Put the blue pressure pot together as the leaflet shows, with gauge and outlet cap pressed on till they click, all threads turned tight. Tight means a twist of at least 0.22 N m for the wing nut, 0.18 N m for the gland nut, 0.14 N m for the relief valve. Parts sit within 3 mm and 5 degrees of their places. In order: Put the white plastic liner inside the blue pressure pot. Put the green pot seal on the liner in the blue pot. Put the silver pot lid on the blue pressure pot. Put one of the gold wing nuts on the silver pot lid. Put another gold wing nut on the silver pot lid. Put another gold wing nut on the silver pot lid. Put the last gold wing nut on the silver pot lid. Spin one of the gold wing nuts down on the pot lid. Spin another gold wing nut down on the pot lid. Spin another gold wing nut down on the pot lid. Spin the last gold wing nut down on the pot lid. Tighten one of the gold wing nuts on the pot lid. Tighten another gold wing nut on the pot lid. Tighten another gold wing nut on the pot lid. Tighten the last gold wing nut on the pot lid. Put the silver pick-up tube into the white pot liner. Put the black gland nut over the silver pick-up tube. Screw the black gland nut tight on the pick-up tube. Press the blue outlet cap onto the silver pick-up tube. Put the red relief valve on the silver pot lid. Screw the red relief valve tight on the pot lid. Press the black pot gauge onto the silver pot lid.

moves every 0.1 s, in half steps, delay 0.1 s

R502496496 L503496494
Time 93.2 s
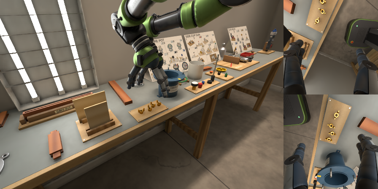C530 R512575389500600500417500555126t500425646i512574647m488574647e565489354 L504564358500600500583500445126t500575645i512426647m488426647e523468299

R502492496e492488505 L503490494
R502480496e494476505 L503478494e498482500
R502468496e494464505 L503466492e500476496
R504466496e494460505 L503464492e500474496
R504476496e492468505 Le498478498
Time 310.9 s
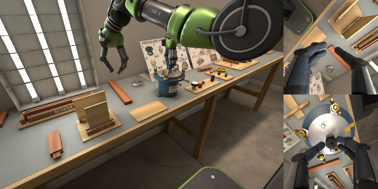C530 R538565432502600492521492403028t500477644i512521645m488525648e620508384 L473550377500600500403500525019t500518645i512482647m488483647e551511313

R515424504t500501502i500500502m500495499
R548442517500502500500t500500501i500501501m500494498
R588468531t500510498i500493499m500486496
R619488544500504500500t500502500i500499500m500496499
R634496550500504500500t500511496i500491498m500491497
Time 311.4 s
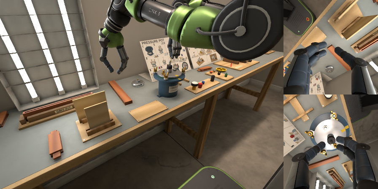C530 R544552435501600492521492403023t500479644i512521646m488519646e624509384 L473551377500600500403500525019t500518645i512482647m488483647e551511313

R638498554500504500500t500495502i500502501m500505501
R638500554502504500500
R638500554502504500500t500493503i500505502m500506502
R638500552502504500500
R638506552502504498500
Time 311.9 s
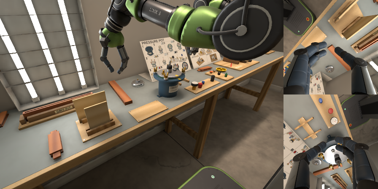C530 R576552447500600492518492402023t500479645i512520646m488520646e642511375 L474550378500600500403500525019t500518645i512482647m488483647e551511313

R632516548502504498500
R613550542502504498500
R588586531502504500500
R554618518
R527634507
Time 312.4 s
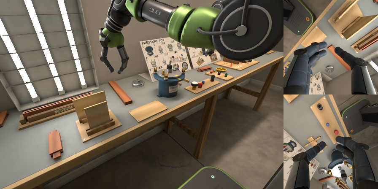C530 R599562456501600492515492401025t500478646i512521647m488520646e646511368 L474550378500600500403500525019t500518645i512482647m488483647e550511313

R508636501
R502628498
R500606498
R500580498
R502548498
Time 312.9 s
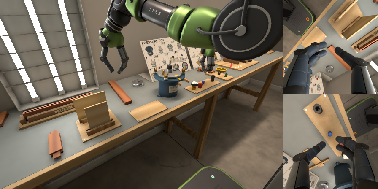C530 R601586457501600493515492401025t500478646i512521647m488520646e645511370 L474550378500600500403500525019t500518645i512482647m488483647e550511313

hold
hold
hold
hold
R500514498
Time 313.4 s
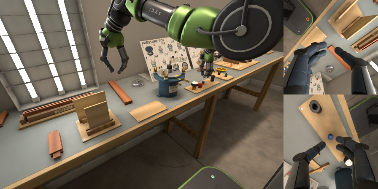C530 R601592457501600493515493401025t500478646i512521647m488520646e644511371 L474550378500600500403500525019t500518645i512482647m488483647e551511313

R500530498
R500542498
R500546500
R500546498
R500542498
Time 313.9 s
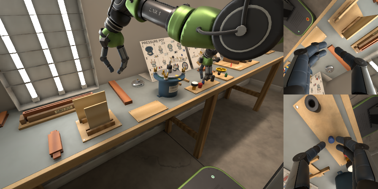C530 R601599457501600493515493401025t500478646i512521647m488520646e643511373 L474550378500600500403500525019t500518645i512482647m488483647e550511313

R500528498
Rt500504500i500496500m500496500
R502506498t500505500i500495500
Rt500505500i500495500m500495500
R502502498t500505500i500495500m500495500
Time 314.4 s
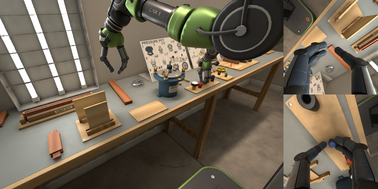C530 R601604456501600493515493401017t500483646i512517647m488517646e642511375 L474550378500600500403500525019t500518645i512482647m488483647e551511313

R502502500t500505500i500495500m500495500
Rt500505500i500495500m500495500
Rt500505500i500494500m500495500
Rt500503499i500497499m500498499
Rt500508496i500494497m500494497
